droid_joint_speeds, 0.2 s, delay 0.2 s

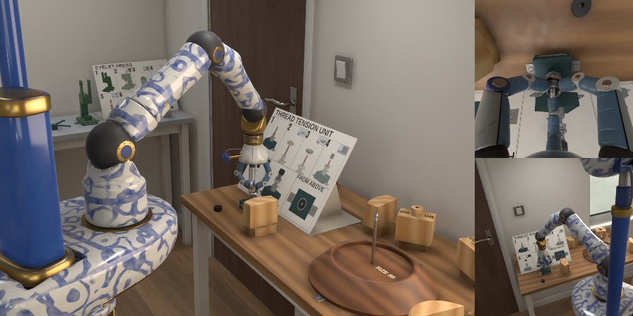R joints 7 52 11 84 -12 45 -23, 600 1 70, 0 0 -100, 86 52 0, 17, tips 0 -17 132, 14 8 132, -14 8 132. Torso joints 585. Base. Camera -722 -927 719, 76 57 -32, 60 -80 0

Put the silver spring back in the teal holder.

[0.01, -0.07, 0.01, 0.01, 0.01, 0.06, -0.02, 0.81, 0.000, -0.019, -0.002, 0.024, 0.012, 0.001, -0.024, 0.012, 0.001, 0.001, 0.000, 0.000, 0.00]
